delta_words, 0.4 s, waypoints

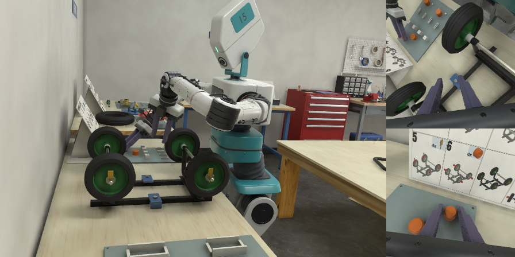R -324 510 1707, -64 71 -31, -43 0 90, 41. L -109 338 1308, -17 91 37, 88 30 -35, 41. Base. Camera 533, 2 22 98, 100 -8 0

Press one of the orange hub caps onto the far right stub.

R down 3 tipaway 0 L right 0 B500500500
